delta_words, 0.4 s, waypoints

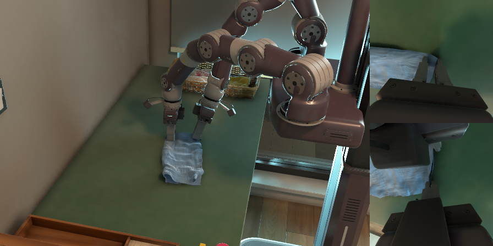R 64 940 1427, -32 93 -20, 2 22 98, 3. L -31 950 1438, -1 100 -5, 10 5 99, 22. Base. Camera 1744, 1 53 85, 100 -2 0

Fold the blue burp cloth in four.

R right 0 tipaway 0 close 3 L left 1 down 2 near 6 tipaway 0 close 14 B500500500
